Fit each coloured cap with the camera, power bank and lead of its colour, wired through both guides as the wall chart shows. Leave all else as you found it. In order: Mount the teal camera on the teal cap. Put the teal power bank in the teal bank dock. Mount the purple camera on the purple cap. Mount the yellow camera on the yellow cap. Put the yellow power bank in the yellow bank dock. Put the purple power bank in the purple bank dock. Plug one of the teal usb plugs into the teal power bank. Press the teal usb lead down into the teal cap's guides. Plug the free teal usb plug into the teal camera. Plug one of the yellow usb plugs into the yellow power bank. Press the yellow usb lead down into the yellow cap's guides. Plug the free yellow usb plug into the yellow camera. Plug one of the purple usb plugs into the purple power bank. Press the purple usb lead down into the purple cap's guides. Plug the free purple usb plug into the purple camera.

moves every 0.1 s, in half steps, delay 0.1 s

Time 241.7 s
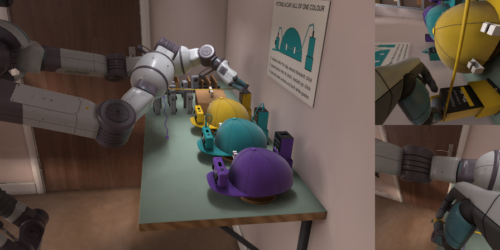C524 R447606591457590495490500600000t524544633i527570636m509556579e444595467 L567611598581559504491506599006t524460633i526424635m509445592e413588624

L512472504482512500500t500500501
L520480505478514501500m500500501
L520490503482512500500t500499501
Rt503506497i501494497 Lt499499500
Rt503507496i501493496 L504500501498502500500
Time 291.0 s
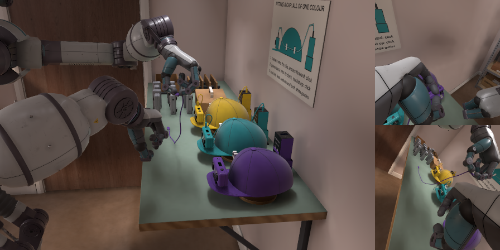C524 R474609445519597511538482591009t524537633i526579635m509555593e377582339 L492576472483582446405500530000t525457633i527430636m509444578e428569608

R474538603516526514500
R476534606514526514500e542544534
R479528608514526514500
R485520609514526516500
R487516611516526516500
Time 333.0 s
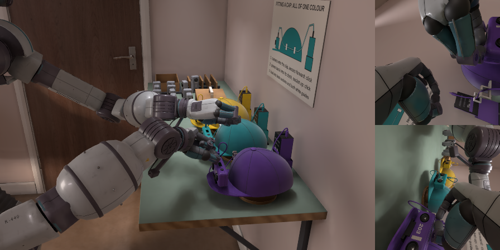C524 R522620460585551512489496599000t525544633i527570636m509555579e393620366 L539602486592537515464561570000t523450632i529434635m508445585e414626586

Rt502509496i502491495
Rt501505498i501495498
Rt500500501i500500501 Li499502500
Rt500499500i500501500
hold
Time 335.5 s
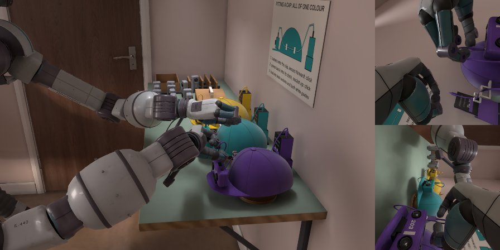C524 R524615460579549536471479593005t525540633i526576636m509555593e396622370 L539602486592537515464561570000t524450633i529434635m508445585e414626586

hold
hold
hold
Lt500499499
hold
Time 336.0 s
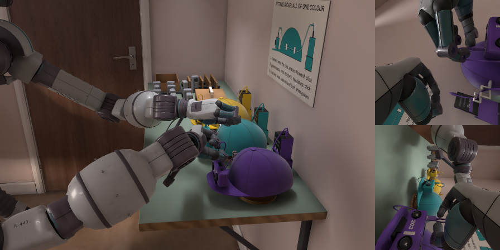C524 R524615460579549536471479593005t525540633i526576636m509555593e396622370 L539602486592537515464561570000t524450633i529434635m508445585e414626586

hold
R500500500500500498500
R498498502t499502500i500498500
Rt500505500i501495500
Ri501495500
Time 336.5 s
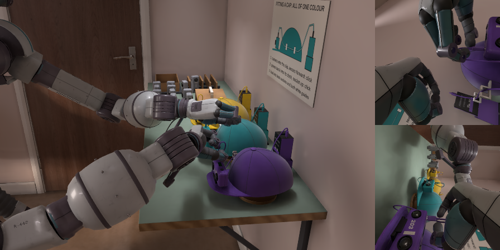C524 R524615460580548536470479593004t524541633i526575636m509555593e395622370 L539602486592537515464561570000t523450633i529434635m508445585e414626586

Rt500504500i501495500
Rt500503500i501495500
Rt499503500i500495500
Rt500504500i500495500
Rt500504499i500495499
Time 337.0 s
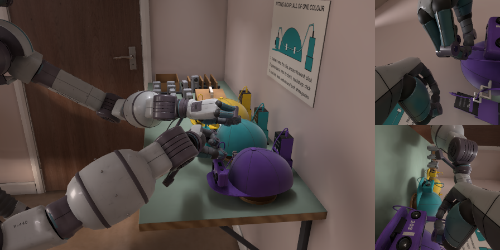C524 R524615460580548536470479593000t524546634i528568636m509555593e395622370 L539602486592537515464561570000t523450633i529434635m508445585e414625586

Rt500505499i501494498
Rt500505499i500499499
Rt500502499i500498499 Lt501498499
Rt500504497i501495497m500500497
R500502500500504500500m500499496
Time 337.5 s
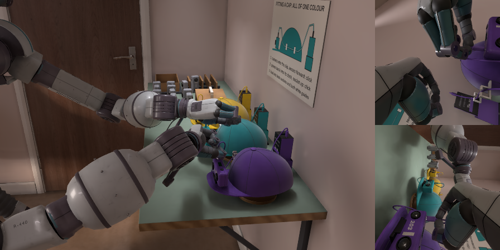C524 R524615460580548536470479593000t524548634i527567636m509555593e395622370 L539602486592537515464561570000t523450633i529434635m508445585e414626586

R500506500498516500500
R500508500500530500500m500500496
R498508500500538500500t501505498i501494498m500500496
R498508502500540500500t501506497i501494497m500500496
R499508504500540500500i501493497m500500496
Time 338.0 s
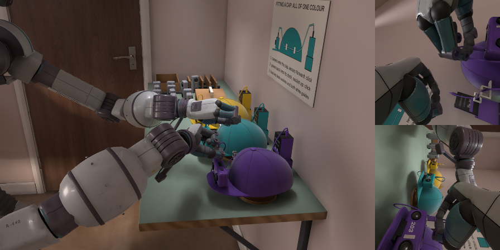C524 R524615460585549519490479597000t524548633i528566635m509554586e392621366 L539602486592537515464561570000t524450633i529434635m508445585e414626586

R501508504500540500500t501507496i501492496m500500496
R502508502502540498500t501508496m500500496
R502508502500542498500i502492496m500500496
R500508502500542500500m500501497
R502510502500542500500
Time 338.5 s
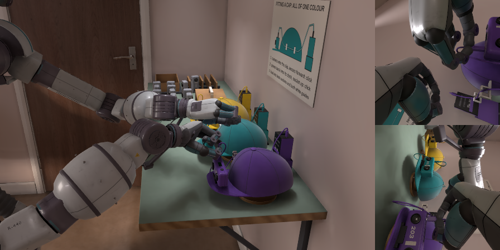C524 R524615459587549490523479595000t524549633i528565635m509554580e390635378 L539602486592537515464561570000t524450633i529434635m508445585e414626586

R502510500500544500500i501492496m500501499 L502502500
R502512498500542500500
R500514498500528500500
R502518498
R503522496
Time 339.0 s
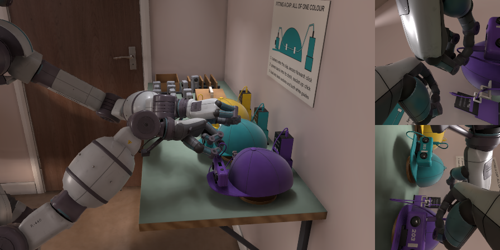C524 R524615458580549466549478584000t523550632i528565635m509556579e390647396 L539602486592537515464562570000t524450633i529434635m508445585e414626586

R503524496498502500500
R502524498
hold
hold
R502516500
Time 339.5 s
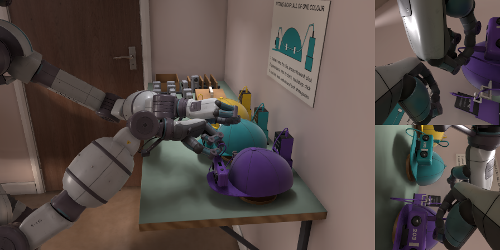C524 R524615458580548465550478584000t523550632i528565635m509556579e390648396 L539602486592537515464562570000t524450633i529434635m508445585e414626586

R502508500498500500500
R500504502t502502498i501497498m500499503
R500502502500500498500t501494500i499506500m500500507
R500502500t501489502i498512501m500497511
Rt501488502i498513501m499499510
